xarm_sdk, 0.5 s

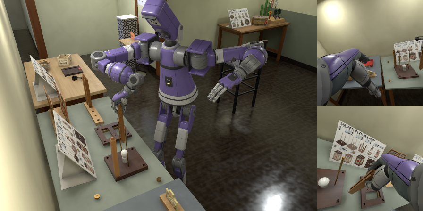R 386 -136 291, 2 0 -100, 53 -85 1, 18, tips 15 29 124, 23 63 126, 6 63 125, -10 43 55. L 288 400 490, 17 -38 -91, -95 20 -26, 96, tips 15 12 123, 21 -106 124, 4 -106 125, -13 -107 122. Base. Camera 1375 747 1095, -73 -45 -51, -52 85 -2
right.set_servo_cartesian([386.1, -136.3, 290.7, 179.2, -1.0, 32.0])
right.set_gripper_position(163)
right.move_thumb(14.6, 29.4, 124.0)
right.move_index(23.0, 62.5, 125.7)
right.move_middle(5.9, 63.2, 125.0)
right.move_ring(-10.0, 43.1, 55.2)
left.set_servo_cartesian([288.1, 400.1, 489.8, -164.2, -19.1, -107.1])
left.set_gripper_position(850)
left.move_thumb(15.1, 12.1, 123.1)
left.move_index(21.1, -105.7, 124.2)
left.move_middle(4.0, -106.2, 125.3)
left.move_ring(-12.5, -106.9, 121.5)
base.move(0.0, 0.0, 0.0)

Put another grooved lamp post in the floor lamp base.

right.set_servo_cartesian([384.8, -73.0, 278.2, 179.2, -1.2, 54.6])
right.set_gripper_position(32)
right.move_thumb(17.2, 52.9, 115.6)
right.move_index(21.2, 48.7, 120.9)
right.move_middle(5.5, 53.7, 121.0)
right.move_ring(-10.0, 42.7, 55.6)
left.set_servo_cartesian([287.8, 400.6, 489.8, -164.1, -19.2, -107.1])
base.move(0.1, 0.1, 0.0)
